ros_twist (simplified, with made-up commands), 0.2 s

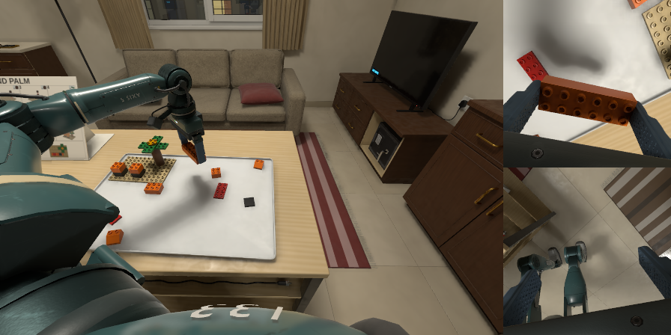R 392 -279 273, 0 0 -100, 0 -100 0, 110. L 437 453 127, 1 -1 -100, 32 95 -1, 94. Base. Head 31 41. Camera 102 43 494, 65 39 -66, 51 -86 0

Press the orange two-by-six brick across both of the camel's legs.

right_twist: {linear: {x: 0.000, y: 0.000, z: 0.000}, angular: {x: 0.00, y: 0.00, z: 0.00}}
right_gripper: {position: 0.110}
left_twist: {linear: {x: -0.117, y: 0.244, z: 0.027}, angular: {x: 0.01, y: 0.03, z: 0.87}}
left_gripper: {position: 0.085}
cmd_vel: {linear: {x: 0.000, y: 0.000}, angular: {z: 0.00}}
head: {pan: 0.00, tilt: 0.00}
